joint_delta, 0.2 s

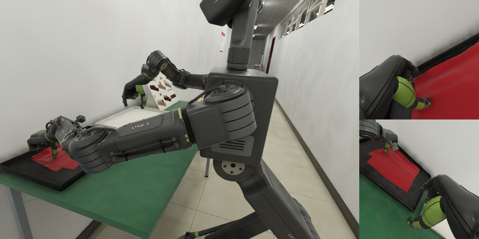R joints 81 45 -62 129 61 -103 72, 431 -150 1004, 1 0 -100, 100 0 1, 43, tips 16 7 125, 15 86 126, 6 43 74, -10 40 66, -21 39 60. L joints 69 12 -76 51 31 -37 56, 733 44 819, 30 -16 -94, -95 7 -31, 40, tips 15 -6 125, 15 -79 126, 6 -44 75, -10 -40 66, -21 -39 60. Torso joints 359. Base. Camera 71 618 1235, 18 -93 -33, -98 -21 6

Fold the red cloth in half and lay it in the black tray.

R500500500501500500500499t500500500m500500500r500500500l500500500 L506527510571506408530511t500504500i500488500m500500500r500500500l500500499 B500500500
